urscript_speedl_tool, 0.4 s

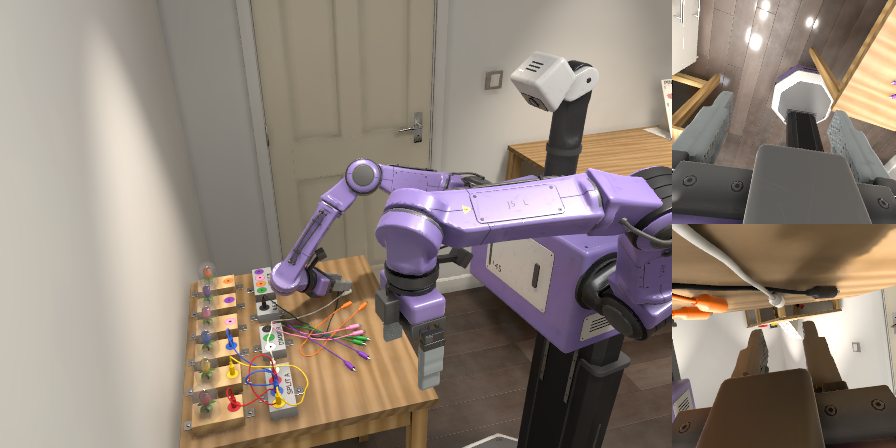R -29 833 1196, 70 47 54, -61 0 79, 36. L 77 501 534, 0 100 0, -36 0 93, 94. Base. Camera 882, -3 47 88, 100 6 0

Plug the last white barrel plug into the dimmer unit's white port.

speedl(in_tool([0.006, 0.000, 0.010, -0.01, 0.06, -0.02]), a=5) # right
rq_move(189) # right
speedl(in_tool([0.000, 0.000, 0.000, 0.00, 0.00, 0.00]), a=5) # left
rq_move(0) # left
set_base([0.000, 0.000, 0.000])
